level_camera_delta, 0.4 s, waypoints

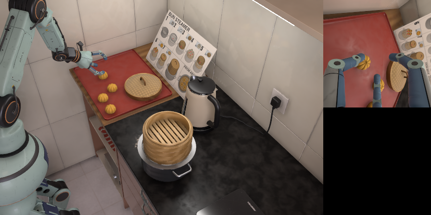R -313 1071 1399, 61 66 44, 78 -38 -50, 65, tips 0 -40 146, 35 20 147, -35 20 147. Base. Camera 1159, 0 70 71, 100 0 0

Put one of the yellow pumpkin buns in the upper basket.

R510551510501498500501t500500500i501500500m500500500 B500500500
